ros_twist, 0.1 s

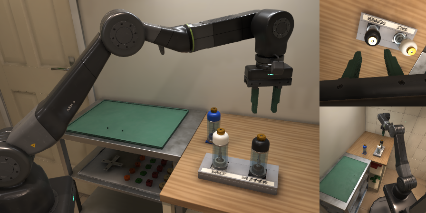R 758 -31 256, 0 0 -100, -97 24 0, 42. Base. Camera 364 -651 603, 14 89 -43, 98 -19 -7

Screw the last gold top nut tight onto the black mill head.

twist: {linear: {x: -0.005, y: -0.008, z: 0.066}, angular: {x: 0.00, y: 0.00, z: 0.00}}
gripper: {position: 0.042}
cmd_vel: {linear: {x: 0.000, y: 0.000}, angular: {z: 0.00}}
